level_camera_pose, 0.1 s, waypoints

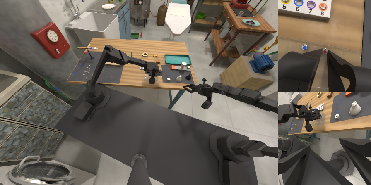R 324 511 350, -53 65 55, 85 43 31, 66. L 133 677 606, 8 91 40, 98 1 -20, 10. Camera 691, 0 85 52, 100 0 0
R581628337447565555585543531066 L533669401508591540598501480010

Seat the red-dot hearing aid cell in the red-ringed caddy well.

R581628337447565555585543530066 L532668401508591540598501480007
